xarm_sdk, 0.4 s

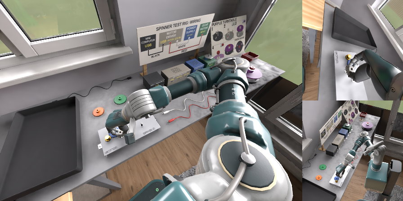R 370 -68 82, 1 0 -100, 67 74 1, 14, tips 15 31 124, 23 59 125, 6 61 125, -10 43 55, -22 42 51. Base. Camera 115 -49 555, 52 -38 -77, -59 -81 0
arm.set_servo_cartesian([369.5, -68.3, 81.8, 179.5, 0.3, 137.8])
arm.set_gripper_position(123)
arm.move_thumb(15.5, 31.1, 124.3)
arm.move_index(23.4, 59.3, 124.9)
arm.move_middle(5.8, 60.6, 125.3)
arm.move_ring(-10.3, 42.9, 55.5)
arm.move_little(-22.1, 41.9, 50.8)
base.move(0.0, 0.0, 0.0)

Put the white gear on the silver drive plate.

arm.set_servo_cartesian([369.0, -68.7, 63.9, 179.5, 0.3, 137.7])
arm.set_gripper_position(0)
arm.move_thumb(15.5, 45.0, 120.3)
arm.move_index(22.4, 53.5, 123.1)
arm.move_middle(5.6, 52.1, 121.7)
arm.move_ring(-10.4, 43.2, 55.1)
arm.move_little(-21.6, 41.9, 50.8)
